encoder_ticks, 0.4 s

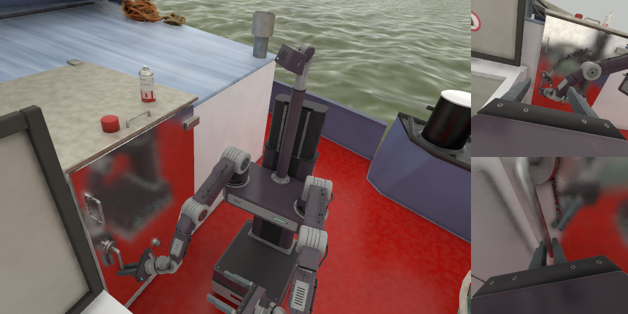R joints 9 109 45 -111 55 155, 553 -470 440, 38 -84 -39, -91 -41 -1, 16. L joints 11 80 49 77 97 -131, 544 27 741, -4 -99 -10, -100 4 0, 88. Torso joints 415. Camera 1015 272 1639, -74 -36 -58, -48 87 7
2153,3293,2561,784,2676,3810,16,2178,2953,2609,2920,3153,563,88,415

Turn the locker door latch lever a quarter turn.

2153,3293,2561,785,2676,3809,40,2178,2953,2609,2920,3153,563,88,415
